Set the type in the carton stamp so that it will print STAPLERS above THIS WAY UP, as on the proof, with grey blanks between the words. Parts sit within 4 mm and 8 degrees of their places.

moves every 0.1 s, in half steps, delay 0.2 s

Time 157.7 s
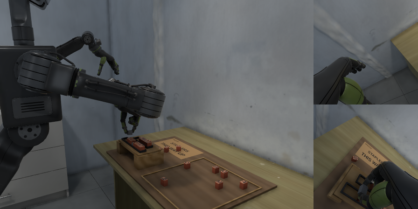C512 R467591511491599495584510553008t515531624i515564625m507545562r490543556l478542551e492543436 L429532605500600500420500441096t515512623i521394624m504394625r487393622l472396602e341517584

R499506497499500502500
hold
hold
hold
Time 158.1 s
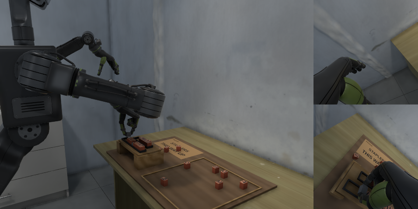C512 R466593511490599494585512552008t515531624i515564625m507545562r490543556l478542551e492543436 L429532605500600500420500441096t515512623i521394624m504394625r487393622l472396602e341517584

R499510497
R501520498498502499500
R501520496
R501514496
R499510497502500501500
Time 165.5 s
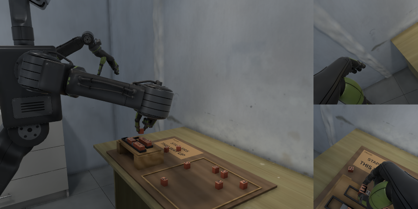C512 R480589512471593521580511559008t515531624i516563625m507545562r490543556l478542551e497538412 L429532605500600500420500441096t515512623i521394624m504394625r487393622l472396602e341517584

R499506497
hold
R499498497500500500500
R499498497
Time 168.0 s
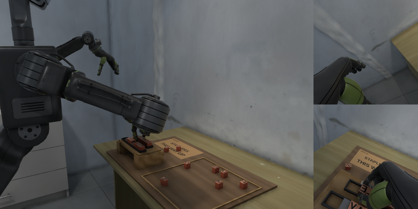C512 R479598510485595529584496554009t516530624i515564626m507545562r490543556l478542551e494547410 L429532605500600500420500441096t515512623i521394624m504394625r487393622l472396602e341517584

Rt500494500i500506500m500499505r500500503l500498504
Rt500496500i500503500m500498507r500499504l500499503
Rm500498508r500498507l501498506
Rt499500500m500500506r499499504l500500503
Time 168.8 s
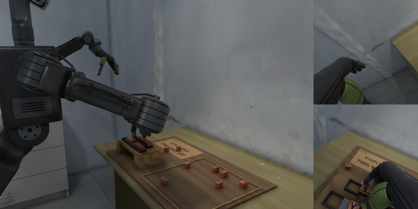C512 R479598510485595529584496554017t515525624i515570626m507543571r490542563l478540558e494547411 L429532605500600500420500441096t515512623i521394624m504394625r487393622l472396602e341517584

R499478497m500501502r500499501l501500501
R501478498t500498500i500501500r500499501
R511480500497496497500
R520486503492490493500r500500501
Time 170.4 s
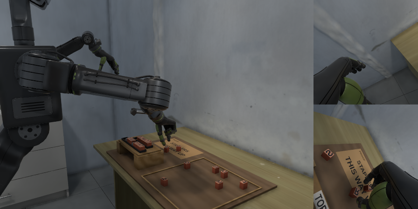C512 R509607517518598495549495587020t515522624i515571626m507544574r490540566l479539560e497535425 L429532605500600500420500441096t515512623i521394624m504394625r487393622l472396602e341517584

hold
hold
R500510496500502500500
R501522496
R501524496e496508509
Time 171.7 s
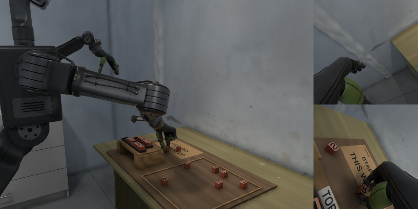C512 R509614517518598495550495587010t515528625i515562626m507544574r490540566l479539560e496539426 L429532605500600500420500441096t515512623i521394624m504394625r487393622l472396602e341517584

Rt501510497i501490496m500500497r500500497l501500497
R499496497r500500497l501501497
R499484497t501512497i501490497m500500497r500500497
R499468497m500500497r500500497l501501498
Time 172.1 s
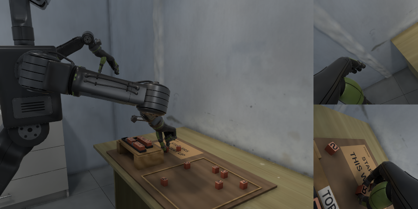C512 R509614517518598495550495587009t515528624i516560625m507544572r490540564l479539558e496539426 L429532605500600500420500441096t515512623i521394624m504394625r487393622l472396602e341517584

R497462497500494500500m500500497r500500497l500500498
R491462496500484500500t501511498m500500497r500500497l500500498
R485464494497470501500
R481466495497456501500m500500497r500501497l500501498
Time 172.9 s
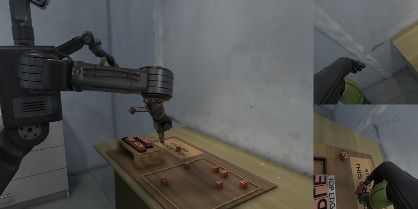C512 R504601516518598500511498599008t515529625i515561626m507544566r490541558l478541553e499527421 L429532605500600500420500441096t515512623i521394624m504394625r487393622l472396602e341517584

R476476495496442499500
R470478495496436499500e499534491
R468478494496430499500r499501499
R467478492496426499500
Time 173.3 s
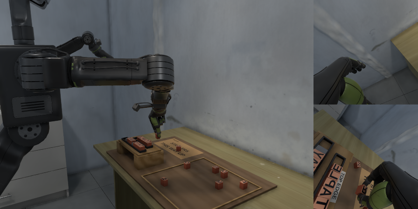C512 R497596516517598506458501591009t515529625i515561626m507545563r490542557l478542551e500522421 L429532605500600500420500440096t515512623i521394624m504394625r487393622l472396602e341517584

R463476495497420497500
R462480494498418495500e492512544
R464482493498418495500e490504554
R466486494498418495500e487498557
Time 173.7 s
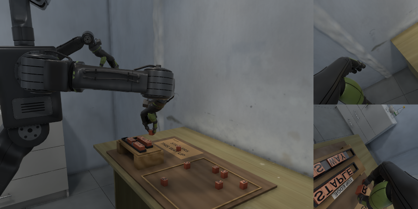C512 R489591515513598513415504553009t515529625i515561626m507545563r490543556l478542551e498527426 L429532605500600500420500441096t515512623i521394624m504394625r487393622l472396602e341517584

R464490493498418495500e485498558
R466492494498420493500e482496559
R466496494498420493500e479496563
R471496493500432496500e481494551
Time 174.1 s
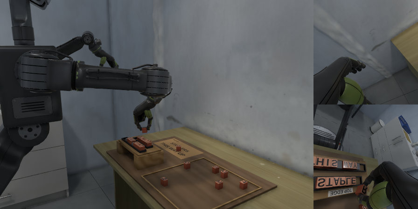C512 R482589515507598517400507501009t515529625i515561626m507545563r490543556l478542551e496527435 L429532605500600500420500440096t515512623i521394624m504394625r487393622l472396602e341517584

R475500493501444496500e485496541
R484504496501460496500
R491506496501476498500
R495508496498488499500
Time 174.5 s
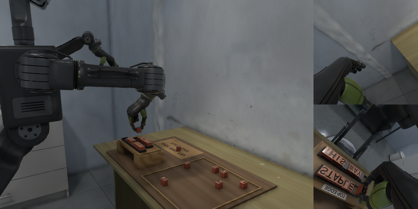C512 R476589514501598520411510455009t515529625i515561626m507545563r490543556l478542551e493526446 L429532605500600500420500440096t515512623i521394624m504394625r487393622l472396602e341517584

R497510497
R499508497
hold
hold
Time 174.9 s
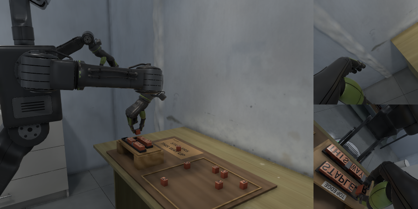C512 R475592514500598519416510447009t515529625i515561626m507545563r490543556l478542551e491527448 L429532605500600500420500441096t515512623i521394624m504394625r487393622l472396602e341517584

R500508496503500497500
R500518496504500495500
R500520496503500497500
R499516497
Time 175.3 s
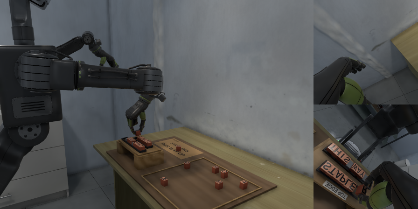C512 R475594514502598521416513447009t515529625i515561626m507545563r490543556l478542551e492528448 L429532605500600500420500441096t515512623i521394624m504394625r487393622l472396602e341517584

R500510496
R500506496
R497502497
R497500497499500504500
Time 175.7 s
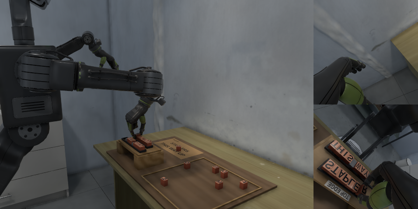C512 R475597514502598522416513448009t515529625i515561626m507545563r490543556l478542551e492530447 L429532605500600500420500441096t515512623i521394624m504394625r487393622l472396602e341517584

R501500496495500509500
R505502498491500514500
R506504500489500517500
R508506501490500515500
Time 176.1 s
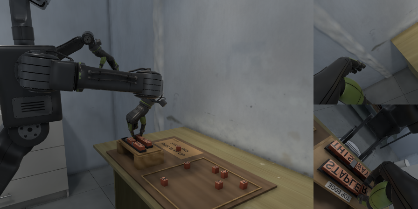C512 R475597513498598519415508447009t515529625i515561626m507545563r490543556l478542551e491531448 L429532605500600500420500441096t515512623i521394624m504394625r487393622l472396602e341517584

R505502498494500511500
hold
hold
hold
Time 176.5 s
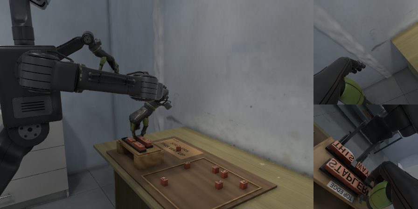C512 R476598513487598513415496447009t515529625i515561626m507545563r490543556l478542551e487534453 L429532605500600500420500440096t515512623i521394624m504394625r487393622l472396602e341517584

hold
hold
Rt501506499i501495499
R499500497t499500500i500499500
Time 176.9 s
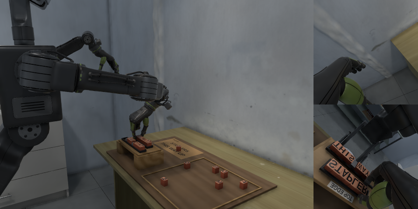C512 R476598513488598513415496447009t515529625i515561626m507545563r490543556l478542551e487534453 L429532605500600500420500441096t515512623i521394624m504394625r487393622l472396602e341517584

Rt500498500i500502500
Rt500496500i499504500
Rt500494499i499508499m500500502r500499502l500499501
Rt500495500m499501504r501497503l501498505
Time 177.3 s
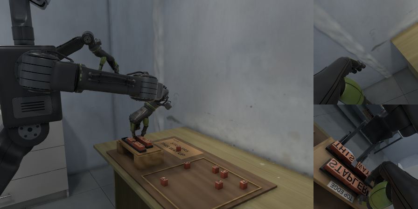C512 R476599513488598513415496447012t515527625i515563626m507545563r490543556l478542551e487534453 L429532605500600500420500441096t515512623i521394624m504394625r487393622l472396602e341517584

Rt500499500i500504500m499500505r500498506l500499503
Rm500498507r500499504l501498504
R499496497l501498503
R499494497m500499504r500500502l501499503
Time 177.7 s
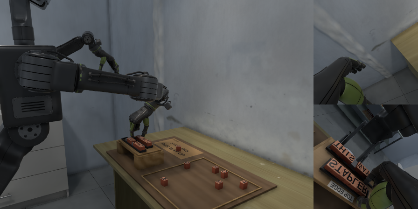C512 R476599513488598513415496447020t515523625i515570625m506545568r490540561l478540555e487534453 L429532605500600500420500441096t515512623i521394624m504394625r487393622l472396602e341517584

R499490497t500501500i500499500m500500502r500500502
R499484497m500500502r500500502l500500502
R499480497r500500502
R499476497r500500502l500500501e503482503
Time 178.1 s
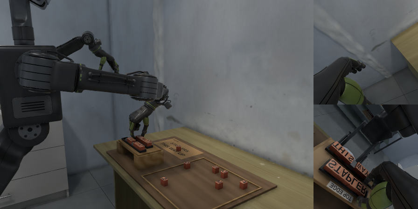C512 R476597513488598513415496447017t515524625i515570626m507543573r490540563l479539558e488534453 L429532605500600500420500441096t515512623i521394624m504394625r487393622l472396602e341517584

R500478500500504500500t500498500i500502500r500500502
R503484503500510500500
R507492511500518500500
R509496521500530500500
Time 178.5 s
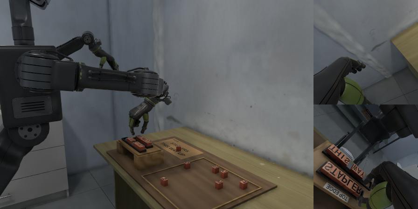C512 R476593514488598513414496449018t515524625i515570626m507543574r490540566l478539559e489530453 L429532605500600500420500441096t515512623i521394624m504394625r487393622l472396602e341517584

R510500531502544501500
R514504542502556501500
R519510546502562501500e500510496
R518514548502564501500e500510494
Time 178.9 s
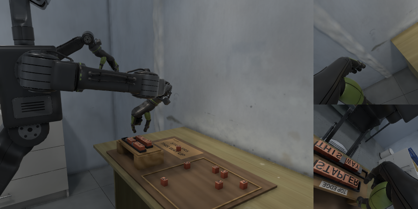C512 R479593520492598516404496474020t515522625i515571626m507543574r490540566l478539559e489531452 L429532605500600500420500441096t515512623i521394624m504394625r487393622l472396602e341517584

R518520548502566501500e502510494
R518526549502566501500
R515530544502558501500
R512536537504548500500
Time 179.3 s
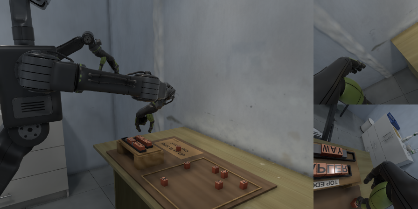C512 R483597531500598517403496523020t515522625i515571626m507543574r490540566l478539559e489533451 L429532605500600500420500441096t515512623i521394624m504394625r487393622l472396602e341517584

R510538525503536499500
R507534515503524499500
R504524508503512499500
hold
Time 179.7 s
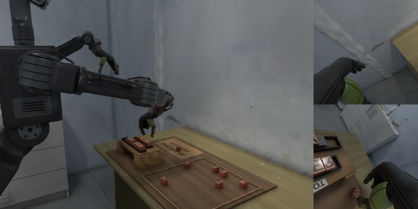C512 R487607539506598517416496555020t515522625i515571626m507543574r490540566l478539559e487539451 L429532605500600500420500440096t515512623i521394624m504394625r487393622l472396602e341517584

hold
hold
R499498497500500500500
hold
R499504497
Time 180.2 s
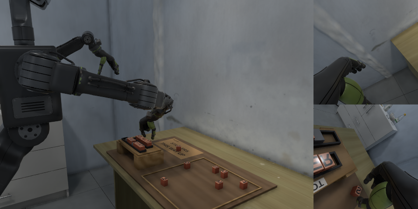C512 R487608540507598517417496556020t515522625i515571626m507543574r490540566l478539559e487540451 L429532605500600500420500441096t515512623i521394624m504394625r487393622l472396602e341517584

R499516497500498500500
R499522497
R499520497
R499514497t500506500i500494500
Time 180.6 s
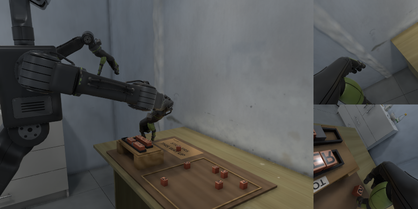C512 R487611540506598517417496555020t515522625i515571626m507543574r490540566l478539559e485542453 L429532605500600500420500441096t515512623i521394624m504394625r487393622l472396602e341517584

R499508497
R499504497t500506500i500493500
Rt500505500i500493500
Rt500505500i500493500
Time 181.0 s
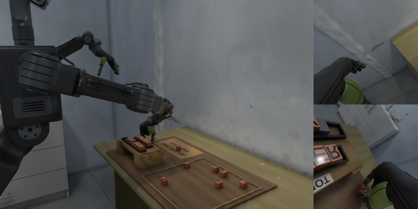C512 R487614540506598517417495555012t515527625i515566626m507543574r490540566l478539559e484544453 L429532605500600500420500441096t515512623i521394624m504394625r487393622l472396602e341517584

Rt500501499i500497499
Rt501505498i501493497m499500499r500500499
Rt501510497i502490496m500500497r500500497l501500497
Rt501511497
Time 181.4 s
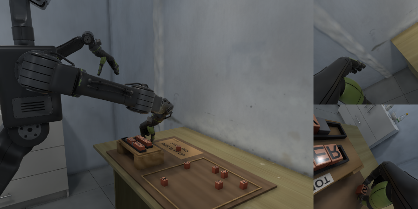C512 R486614540506598517417495555009t515529625i515563626m507543574r490540566l478539559e484544453 L429532605500600500420500441096t515512623i521394624m504394625r487393622l472396602e341517584

R499494497t501511497m500500497r500500497l501501497
R499486497m500500497r500500497l501501497
R499478497m500500497
R497474497m500500497r500500497l500500498e508482496
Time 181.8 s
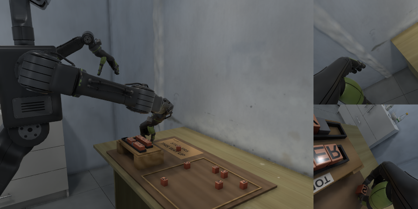C512 R487613540506598517417496555008t515530624i516562625m506543570r490540562l479540556e485543453 L429532605500600500420500441096t515512623i521394624m504394625r487393622l472396602e341517584

R497468497502504501500m500500497r500501497l500500498e514478492
R496464494500510500500
R496464488498522499500m500500497r500501498l500501498
R491462484498538499500
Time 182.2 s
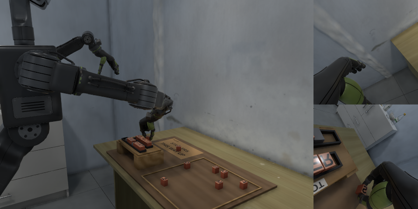C512 R486607539507598517419496558008t515530624i516562625m507544566r490541559l479540553e488539450 L429532605500600500420500441096t515512623i521394624m504394625r487393622l472396602e341517584

R488466481499546497500m500501498r500501498e533436459
R485472482499546497500
R485476482496546499500m500501499l500501499
R487480482496546500500m500501499r499501499
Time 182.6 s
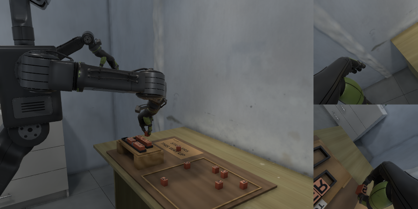C512 R485601537513598513437498578008t515530624i516562625m507544564r490541557l478541552e493530443 L429532605500600500420500440096t515512623i521394624m504394625r487393622l472396602e341517584

R489482483497544501500
R489484483497540501500e486426520
R487486482496538500500e493464508
R489488483496538500500e504502491
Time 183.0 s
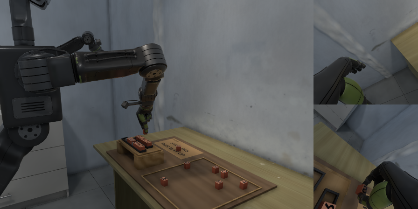C512 R483597533518598504469501595009t515530624i516562625m507545563r490542556l478542551e493508444 L429532605500600500420500441096t515512623i521394624m504394625r487393622l472396602e341517584

R488484481496552500500e509528486
R488480476493570502500e502520501
R488476476494580500500
R484482475493582502500
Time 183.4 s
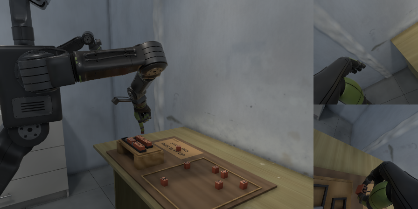C512 R480594529518598495501505600009t515530624i516562625m507545563r490542556l478542551e494509442 L429532605500600500420500441096t515512623i521394624m504394625r487393622l472396602e341517584

R484484475495582502500
R485490471494580504500e480498542
R488492474494568504500
R493494480495556502500
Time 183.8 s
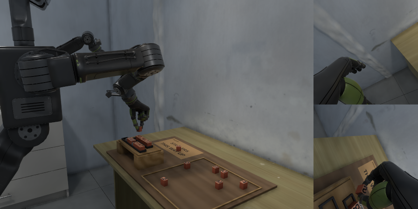C512 R477590524509598482558509581009t515530624i516562625m507545563r490542556l478542551e492510447 L429532605500600500420500440096t515512623i521394624m504394625r487393622l472396602e341517584

R494500483497540503500
R496502488497524501500
R496506492497512501500
R497510497
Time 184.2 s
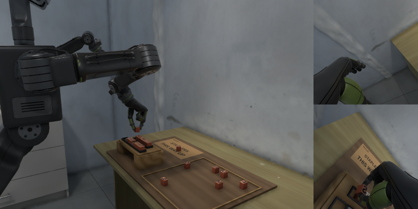C512 R475590520499598478584512553009t515530624i516562625m507545563r490542556l478542551e490511452 L429532605500600500420500441096t515512623i521394624m504394625r487393622l472396602e341517584

hold
hold
R501498498
hold
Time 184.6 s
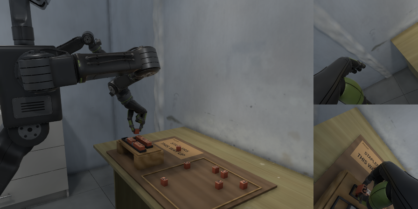C512 R475591519498597477585513550009t515530624i516562625m507545563r490542556l478542551e489512454 L429532605500600500420500441096t515512623i521394624m504394625r487393622l472396602e341517584

hold
R498506495502500501500
R496514492503500499500
R500514489
R502510488
R504508491
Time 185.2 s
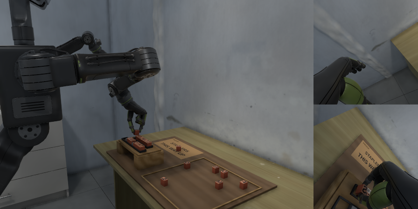C512 R475593519499598478585513551009t515530624i516562625m507545563r490542556l478542551e489513453 L429532605500600500420500441096t515512623i521394624m504394625r487393622l472396602e341517584

R501508496
R501506498
R501504498t502510498r500501500
R501502498
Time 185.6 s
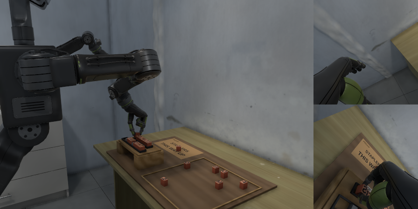C512 R475596518499598478585512551008t515530624i516562625m507545563r490542556l478542551e490515453 L429532605500600500420500441096t515512623i521394624m504394625r487393622l472396602e341517584

R503500499503500497500
R501502498505500491500e495496509
R497504497507500486500
R493504495511500483500
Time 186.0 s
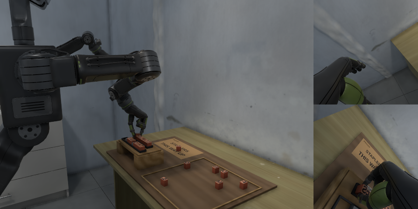C512 R476597518500598479585511551009t516530624i516562625m507545563r490543556l478542551e490515453 L429532605500600500420500441096t515512623i521394624m504394625r487393622l472396602e341517584

R492506493513500483500e497516507
R493504495509500488500e499518504
R497500497
hold
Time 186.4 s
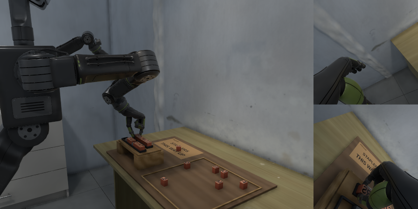C512 R475598518511598486586498551009t516530624i516561625m507545563r490543556l478542551e489516455 L429532605500600500420500441096t515512623i521394624m504394625r487393622l472396602e341517584

hold
R499500497t501509497i501493498
Rt500504499i500497499
Rt500499500i500501500
